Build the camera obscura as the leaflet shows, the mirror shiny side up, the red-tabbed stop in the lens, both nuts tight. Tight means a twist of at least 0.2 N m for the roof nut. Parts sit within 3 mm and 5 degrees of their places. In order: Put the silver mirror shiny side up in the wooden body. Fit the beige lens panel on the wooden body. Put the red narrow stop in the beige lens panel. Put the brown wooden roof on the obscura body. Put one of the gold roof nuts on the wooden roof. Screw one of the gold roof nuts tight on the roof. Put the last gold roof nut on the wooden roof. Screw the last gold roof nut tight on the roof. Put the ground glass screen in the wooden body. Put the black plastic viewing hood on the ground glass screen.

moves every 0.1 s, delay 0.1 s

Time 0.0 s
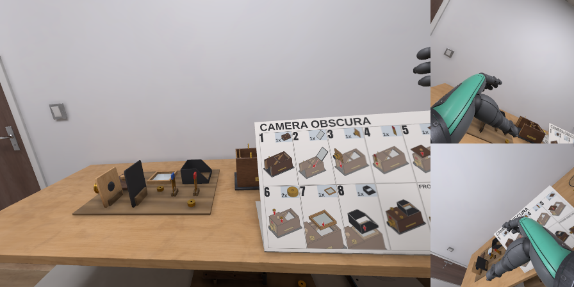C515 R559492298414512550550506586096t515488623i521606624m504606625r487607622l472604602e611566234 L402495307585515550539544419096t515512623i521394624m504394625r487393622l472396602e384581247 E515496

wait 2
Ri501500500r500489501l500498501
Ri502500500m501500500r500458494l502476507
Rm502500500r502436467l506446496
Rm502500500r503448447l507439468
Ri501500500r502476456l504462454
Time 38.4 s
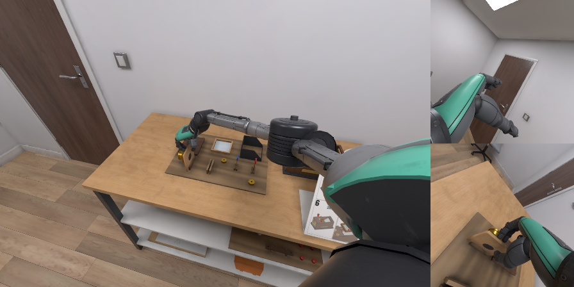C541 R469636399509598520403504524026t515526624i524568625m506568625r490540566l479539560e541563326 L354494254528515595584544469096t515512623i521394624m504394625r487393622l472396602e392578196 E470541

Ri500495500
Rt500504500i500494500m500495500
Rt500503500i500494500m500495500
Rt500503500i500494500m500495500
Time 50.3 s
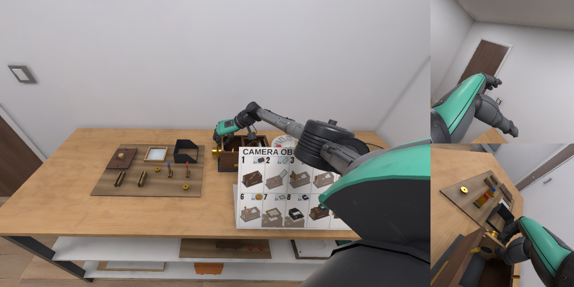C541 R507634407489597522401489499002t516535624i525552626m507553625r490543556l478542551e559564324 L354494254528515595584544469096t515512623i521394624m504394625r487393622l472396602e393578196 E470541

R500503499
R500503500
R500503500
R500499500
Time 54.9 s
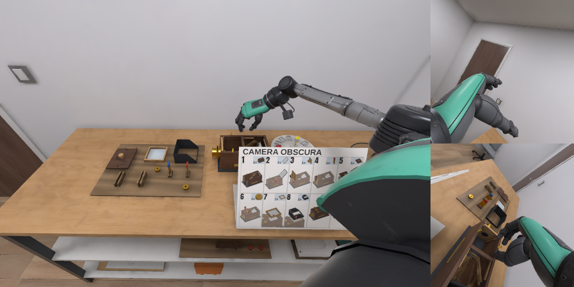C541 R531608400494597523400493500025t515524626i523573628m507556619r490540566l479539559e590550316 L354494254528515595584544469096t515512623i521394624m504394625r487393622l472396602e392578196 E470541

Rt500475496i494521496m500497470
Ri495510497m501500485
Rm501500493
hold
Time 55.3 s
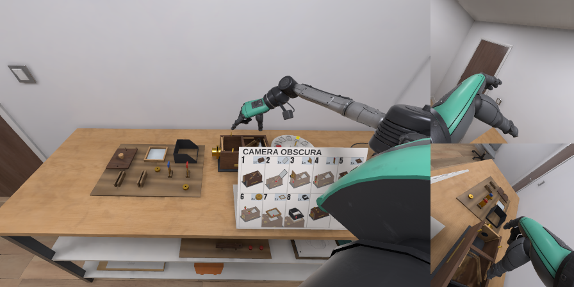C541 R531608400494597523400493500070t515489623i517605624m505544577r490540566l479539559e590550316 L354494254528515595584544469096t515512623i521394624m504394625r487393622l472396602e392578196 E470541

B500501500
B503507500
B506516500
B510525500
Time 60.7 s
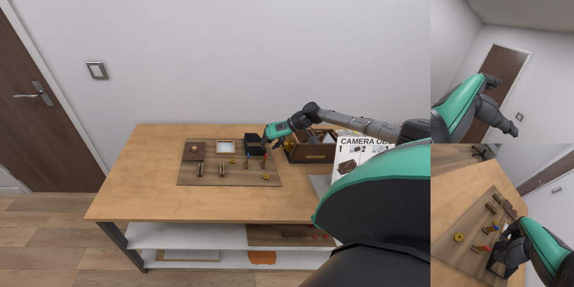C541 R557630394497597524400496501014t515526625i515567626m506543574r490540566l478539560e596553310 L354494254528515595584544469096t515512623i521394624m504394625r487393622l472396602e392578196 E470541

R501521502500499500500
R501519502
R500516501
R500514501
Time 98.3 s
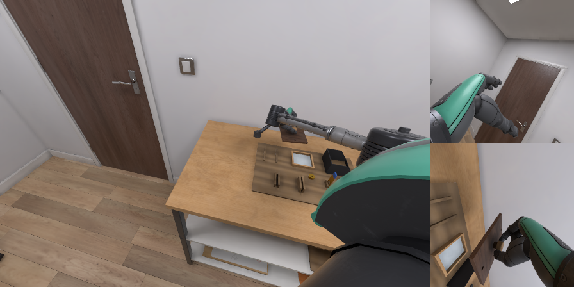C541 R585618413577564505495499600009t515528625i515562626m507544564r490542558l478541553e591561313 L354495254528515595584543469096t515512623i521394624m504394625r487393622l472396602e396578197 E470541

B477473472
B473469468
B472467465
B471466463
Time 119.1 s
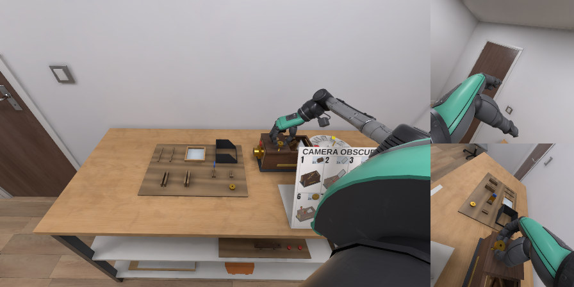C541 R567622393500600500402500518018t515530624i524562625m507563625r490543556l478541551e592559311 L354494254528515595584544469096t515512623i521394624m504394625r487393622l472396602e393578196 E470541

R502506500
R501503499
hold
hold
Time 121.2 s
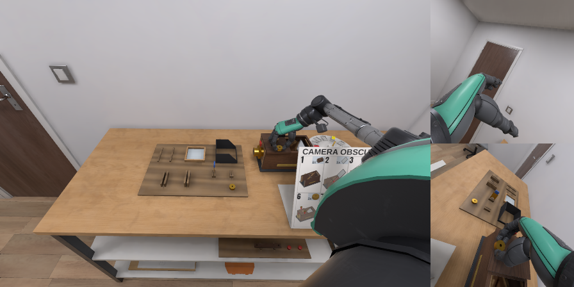C541 R568627393500600500402500522017t515529624i524562625m506562625r490543556l478541551e594560308 L354495254528515595584544469096t515512623i521394624m504394625r487393622l472396602e393578196 E470541

R500499501501545500500t500514496m500496499
R499499502501540501500t500513496i498494498m500495498
R499499502501536500500
R499499502501532500500
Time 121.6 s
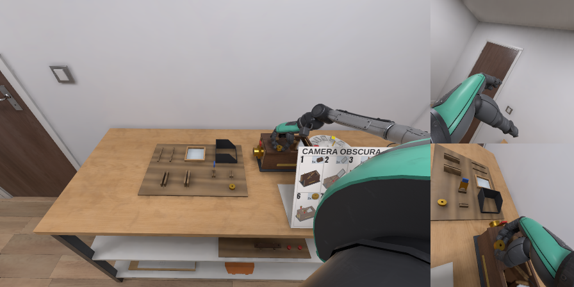C541 R567627393500600499430501571017t515530624i525562625m506562625r490543556l478541551e604549302 L354494254528515595584544469096t515512623i521394624m504394625r487393622l472396602e392578197 E470541

R499499502501529500500
R499499502501527500500
R500499502500528500500
R500499502500532500500
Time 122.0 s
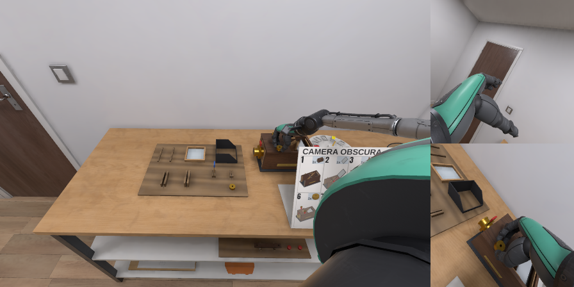C541 R567628393500600500468500595017t514529624i524561625m506562624r490543556l478541551e606542301 L354494254528515595584544469096t515512623i521394624m504394625r487393622l472396602e392578196 E470541

R500499503501536499500
R500499503501540499500
R500499502501546499500
R501499502501551499500t505515496i499496499
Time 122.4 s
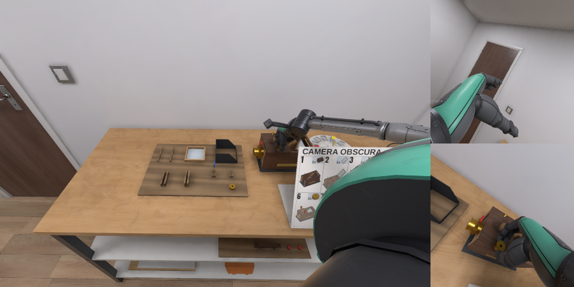C541 R567628393499600499519501598017t513529624i524561625m506562624r490543556l478541551e605547302 L354494254528515595584544469096t515512623i521394624m504394625r487393622l472396602e392578196 E470541

R501500502500553499500e468543515
R501500501500553499500
R500500501499553498500e454529524
R500500501499553499500
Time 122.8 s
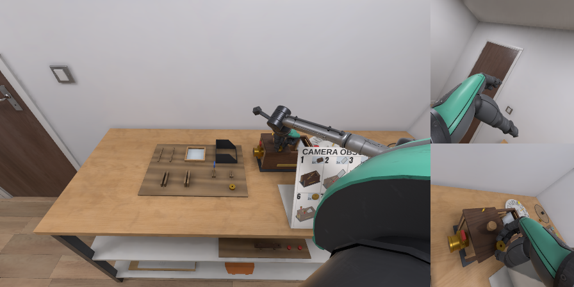C541 R567628393499600501582501557017t513529624i524561625m506562624r490543556l478541551e593564307 L354495254528515595584544469096t515512623i521394624m504394625r487393622l472396602e393578196 E470541

R500500500499553499500
R500500500499543499500
R499500500499522499500
hold
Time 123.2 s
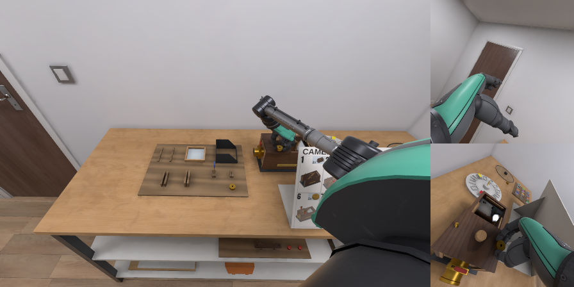C541 R568627394499600501599501484017t513530624i524562625m506563625r490543556l478541551e572570317 L354495254528515595584544469096t515512623i521394624m504394625r487393622l472396602e393578196 E470541

hold
hold
R500501500499495500500t503507498i499497499m500496499
R500500500499486500500t500501500i500499500m500499500
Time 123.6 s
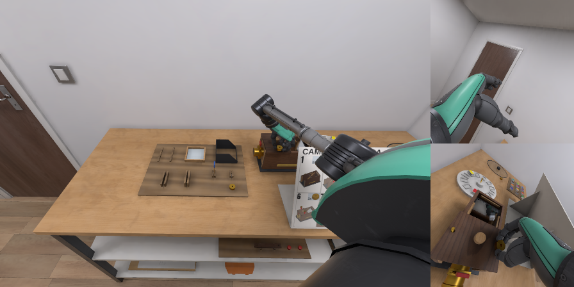C541 R568627394500600501598500482017t513530624i524562625m506563625r490543556l478541551e571570318 L354494254528515595584544469096t515512623i521394624m504394625r487393622l472396602e392578196 E470541

R501500500499471500500t500499500i500501500m500501500
R502500501499457500500t499499500i500502500m500502500e543489481
R502500501499450500500t500498500i500503500m500503500
R501500499499449500500t500498500i500503500m500503500
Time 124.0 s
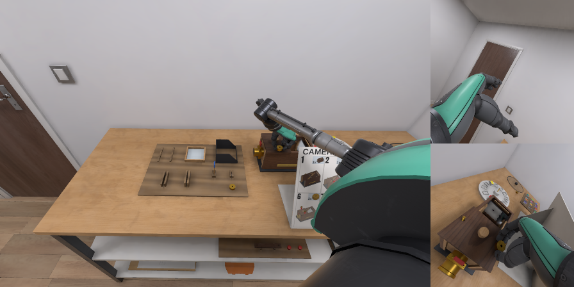C541 R568627394500600501597500523021t513528624i524563625m506564625r490543556l478541551e583569312 L354495254528515595584544469096t515512623i521394624m504394625r487393622l472396602e393578196 E470541

R501500499499449500500i500503500
R501500499499449500500t498500499
R501499500499449500500
R501499500499451500500
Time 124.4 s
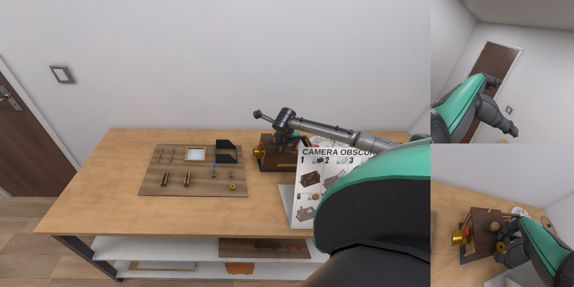C541 R568628394500600500555500584027t514525624i524566625m506567625r490543556l478541551e600556304 L354495254528515595584544469096t515512623i521394624m504394625r487393622l472396602e393578196 E470541

R501499500499457501500
R502500500499463501500
R502500501500466500500t501501500i500501500r500499502l500499501
R502499501500469500500m500501500r500498503l501498502
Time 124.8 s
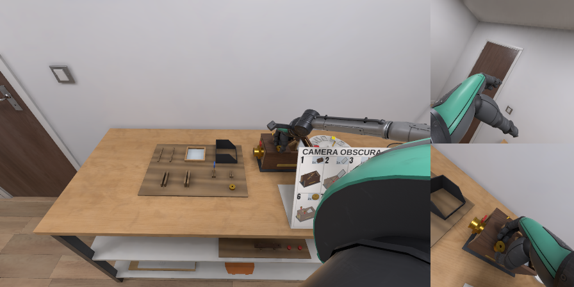C541 R568628393500600499487501599027t513525624i524567625m506567625r490543556l478541551e606543301 L354495254528515595584544469096t515512623i521394624m504394625r487393622l472396602e393578196 E470541

R501499501500472501500i500501500
R501500501500473501500r500500502
R501501501500472500500m501502500l500500501
R499500501500467500500
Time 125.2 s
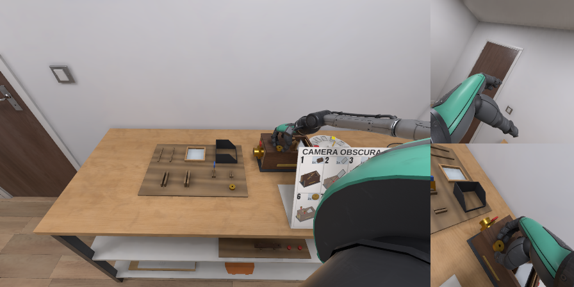C541 R568628393500600500451500587027t514525624i524568625m506568625r490541559l479539553e606544301 L354495254528515595584544469096t515512623i521394624m504394625r487393622l472396602e393578196 E470541

R499500500500464501500t501500500r500500502l500500502
R500500499499460501500i500501500
R501501499499454500500r500500502
R498501499500462500500r500500502l500500502
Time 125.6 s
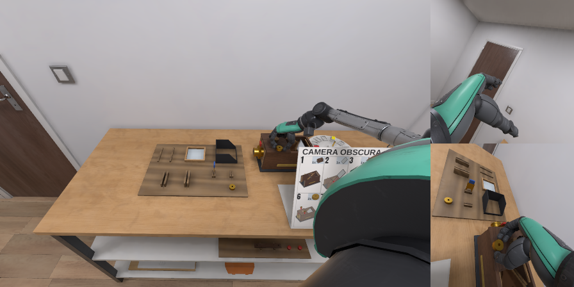C541 R568628394500600500414500551028t514525624i524568625m507569625r490541561l478539555e599556305 L354495254528515595584544469096t515512623i521394624m504394625r487393622l472396602e393578196 E470541

R497501499500481500500r500500502
R500500498t501499501m500500501r500500502
Rr500500502l501500502
R501499499500500500500r500500502
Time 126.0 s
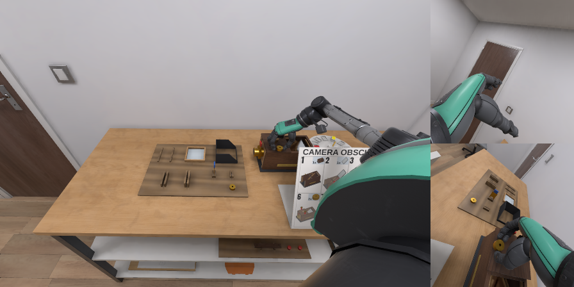C541 R568628393500600500402500518029t515525624i524569625m507569625r490541563l478539556e590561311 L354495254528515595584544469096t515512623i521394624m504394625r487393622l472396602e393578196 E470541

hold
Rr500499501l500500502
Rr500499501
Rt500504500i500498500m500496500
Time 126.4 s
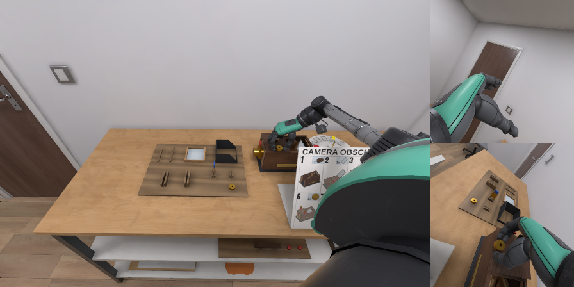C541 R568628393500600500402500518029t515524625i524569625m507569626r490541565l479539558e590561312 L354495254528515595584544469096t515512623i521394624m504394625r487393622l472396602e393578196 E470541

R500500500500501500500t500506500i500495500m500494500
R500500500500502500500t500506500m500494500
R500499500500502500500t500501500i500495500m500494500
R499499500500502500500i500495500m500494499
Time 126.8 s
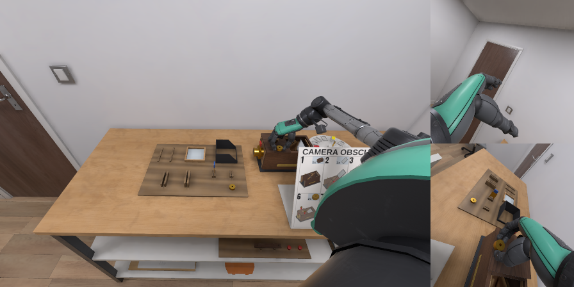C541 R568628393500600500402500519021t515528625i524565625m507564626r490540566l478539560e590561311 L354495254528515595584544469096t515512623i521394624m504394625r487393622l472396602e393578196 E470541

R499500500500502500500i500495500m500494499
R500500500500503500500t500504499i499500500m500498499
R501500500500507500500t501511498i499499499m500498499r500500499l501500499
R501500500500514499500t502517496i499497499m499496498r500500497l501500497
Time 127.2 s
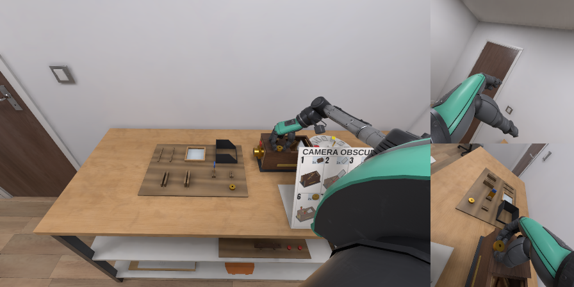C541 R567628393500600500403500523019t515526625i524561626m507560626r490540566l478539560e591561310 L354495254528515595584544469096t515512623i521394624m504394625r487393622l472396602e393578196 E470541

R502499501500529499500t502518495i499493498m499493497
R501499501501541500500t502516495r500500497l501500497
R499499501501540500500i499491497m500492497r500500497l501500498
R499499501501534500500l500500498
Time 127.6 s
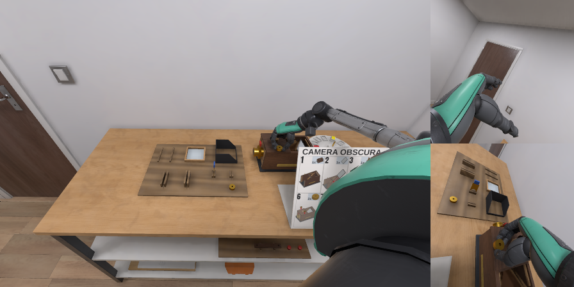C541 R568628393501600500419501559016t515530624i524563626m506560625r490540563l479539557e601555303 L354495254528515595584544469096t515512623i521394624m504394625r487393622l472396602e393578196 E470541

R499499501501531500500t502516496r500500497l500500498
R499499500501529500500
R499498500500528501500i498494498r500501497l500501498
R499499500500528501500
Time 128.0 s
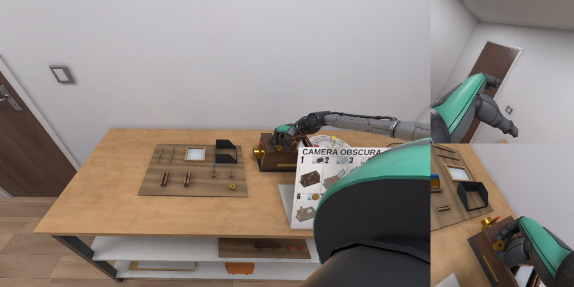C541 R568629393501600500456500590016t514529625i524561625m507559625r490540560l479539554e606544301 L354495254528515595584544469096t515512623i521394624m504394625r487393622l472396602e393578196 E470541

R499499500500529500500
R499499500500535499500t504517495r500501498l500501498
R499499501501542499500
R499499501501546499500
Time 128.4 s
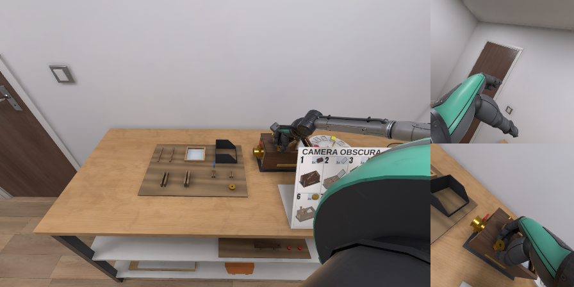C541 R568628393500600499499501600016t513529625i523562625m507560626r490541557l479540552e606544301 L354495254528515595584544469096t515512623i521394624m504394625r487393622l472396602e392578196 E470541

R499499500501549500500i499493498r499501499l500501499
R499499500501550500500
R498500500500550499500e465539517
R498500500499551499500
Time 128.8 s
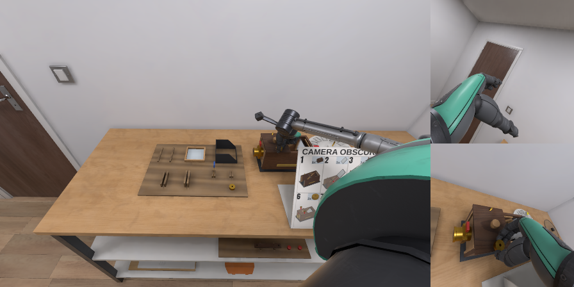C541 R568628393499600501564500576016t513529625i524562625m507560626r490542556l478542551e599559304 L354495254528515595584544469096t515512623i521394624m504394625r487393622l472396602e392578196 E470541

R498500500499551499500
R498500500499550499500
R497500500499549499500
R497500499499533500500t506517495r500501500
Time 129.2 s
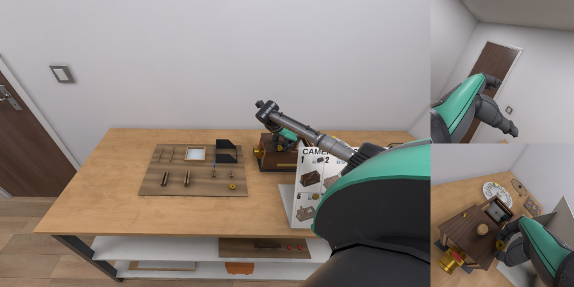C541 R568628393500600501599500512016t513529625i524562625m507560626r490542556l478542551e580571313 L354494254528515595584544469096t515512623i521394624m504394625r487393622l472396602e393578196 E470541

R497500499499513500500
hold
R499500500t504515496i499491497m499491496
Rt503513497i499492498m499493497
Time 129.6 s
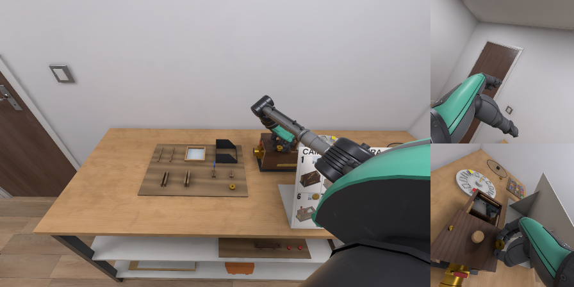C541 R567628393500600501598500483016t515530624i524563625m507560626r490543556l478542550e571572317 L354494254528515595584544469096t515512623i521394624m504394625r487393622l472396602e392578196 E470541

R499500500499496500500t501506499i499497499m500497499
R499500501499489500500t499500500i500501500m501501500
R500500501499474501500t500499500i500501500m501502500
R500500501499459501500t500498500i500502500m500502500e541491482
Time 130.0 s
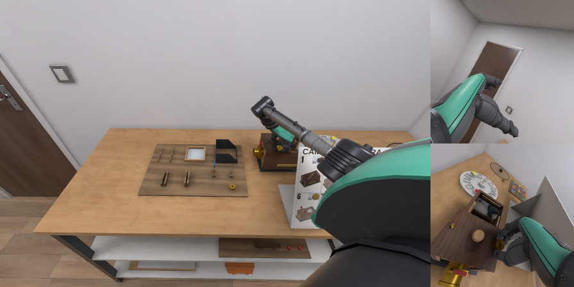C541 R568628393501600501599499490018t515529625i524564626m506561626r490543556l478542550e573572316 L354494254528515595584544469096t515512623i521394624m504394625r487393622l472396602e393578196 E470541

R500500501499452500500t500498500i500502500m500502500
R501500501499450500500t500496500i500504500m500504500
R500499501499450501500t500496499m500507499r500500503l500499501
R500499501499450501500m500505499r500499504l501498505
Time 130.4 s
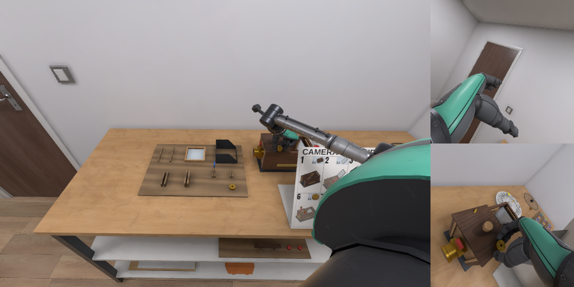C541 R568628393501600500584499554024t515526625i524566626m507565626r490543556l478542550e591566307 L354495254528515595584544469096t515512623i521394624m504394625r487393622l472396602e392578196 E470541

R500499501500449501500t500499500r500498507l501497505
R500499501500450501500t500501500r500499504l501499506
R500498501499456501500r500500503
R501499501499463501500m500499500r500500502l500500503
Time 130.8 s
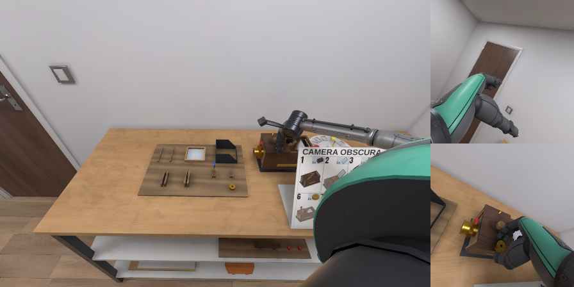C541 R567628393501600500523500597030t515523624i524569626m507569625r490541562l479539556e605550301 L354495254528515595584544469096t515512623i521394624m504394625r487393622l472396602e393578196 E470541

R502499501500467501500r500500502
R502499502500470501500
R502499502500472501500r500499501l500500501
R501500502500473501500m500501500r500499501
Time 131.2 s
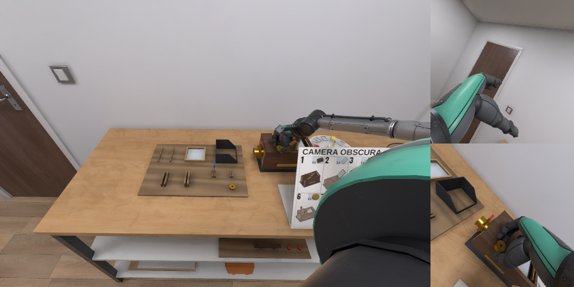C541 R567628393501600500472501596029t515524624i524569626m507568625r490542564l478539559e606543301 L354495254528515595584544469096t515512623i521394624m504394625r487393622l472396602e393578196 E470541

R501500502500472501500
R500500501499469501500r500499501
R500500500499465501500l501500500
R500500499500461500500
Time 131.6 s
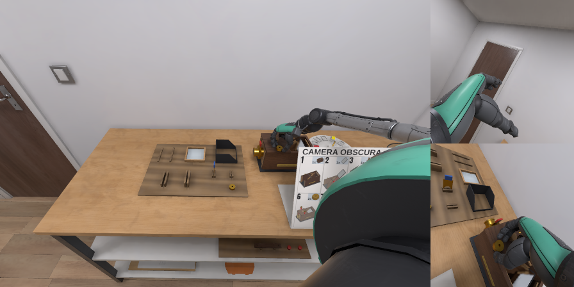C541 R568628393501600500434501575029t515524624i524569626m507569625r490540565l478539559e604550301 L354495254528515595584544469096t515512623i521394624m504394625r487393622l472396602e393578196 E470541

R500501499500455500500
R499501499500459501500
R497500499499476501500
hold
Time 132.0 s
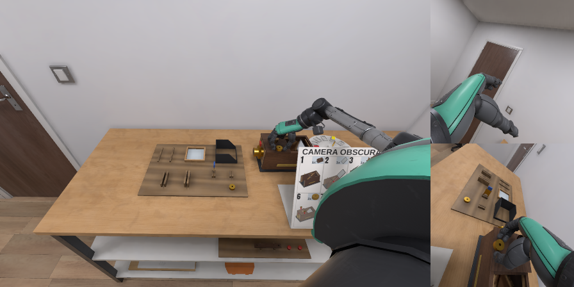C541 R568628394499600501403499524029t515524624i524569626m507569625r490540566l479539559e591562310 L354495254528515595584544469096t515512623i521394624m504394625r487393622l472396602e392578196 E470541

hold
hold
hold
R500500501500501499500t500501500i500497499m500499500
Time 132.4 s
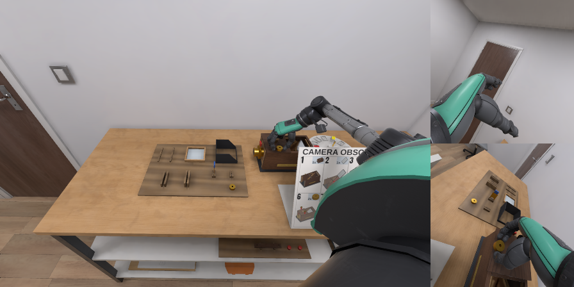C541 R567628393500600500402500518029t515524624i524569626m507569625r490540566l479539559e588562312 L354495254528515595584544469096t515512623i521394624m504394625r487393622l472396602e393578196 E470541

R500500501500502499500t500505500i500494499m500495500
R500500500500503500500i500494500
Rt500501500m500495500
R500499499501502500500t500499500i500496500m500495500
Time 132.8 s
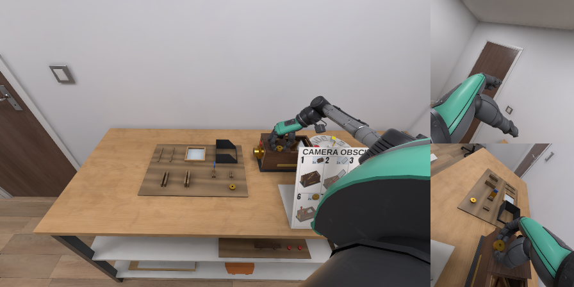C541 R568628393500600500402500520023t515526624i524564625m507565625r490540566l479539559e590562311 L354495254528515595584544469096t515512623i521394624m504394625r487393622l472396602e393578196 E470541

R500500500500503500500i500494500m500495500
R500500500500507500500i500499500m500495500
R501500500500514500500t501505499i499498499m500499499
R503500500500529499500t501512497i499497498m499498498r500501498l500500498
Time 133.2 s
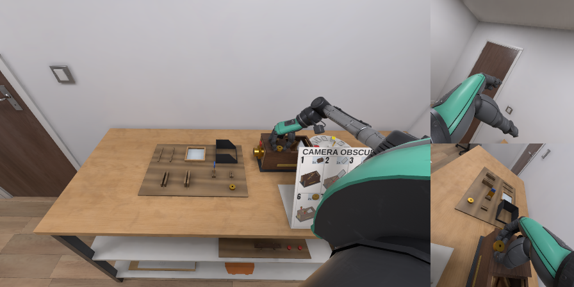C541 R567628393500600500404500526021t514525625i524561626m507560626r490540566l479539559e592562310 L354495254528515595584544469096t515512623i521394624m504394625r487393622l472396602e393578196 E470541

R503499501501541499500t502516496i498494498m499495497r500500497
R501498500501540500500i498492497l501500497
R499498500501534500500t501512497i498490497r500500497
R499499501501531500500r500500497l501501497
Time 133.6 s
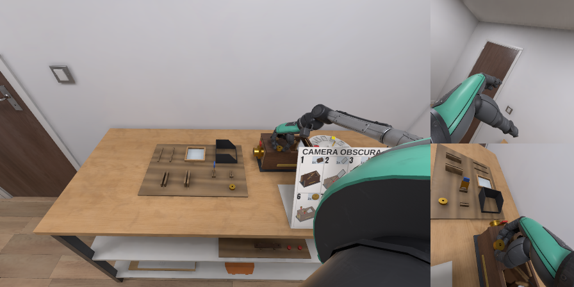C541 R568628393501600499428501570018t515529624i524563626m506561625r490540563l479539557e603553301 L354495254528515595584544469096t515512623i521394624m504394625r487393622l472396602e392578196 E470541

R500499501501529500500
R500498500501528500500i498492498r500500497l500500498
R500498500501528500500t502513497l500500498
R500499500500530500500
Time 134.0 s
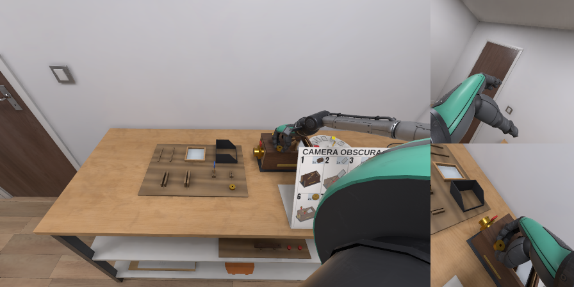C541 R568628393501600500465501594017t514528624i524561625m506560625r490540560l479540554e607543300 L354495254528515595584544469096t515512623i521394624m504394625r487393622l472396602e393578196 E470541

R500499500500537500500r500501498l500501498
R500499500501545500500
R500499499501549500500
R500499499501550499500t504513497r500501499l500501499
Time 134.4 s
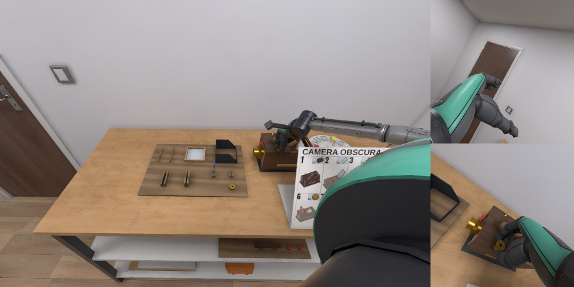C541 R568628393500600500518500598017t513528624i524561626m506560625r490541558l479541552e605548301 L354495254528515595584544469096t515512623i521394624m504394625r487393622l472396602e393578196 E470541

R500500499500550499500
R500500498499550500500
R499500498499551500500r499501499
R499500498499551499500
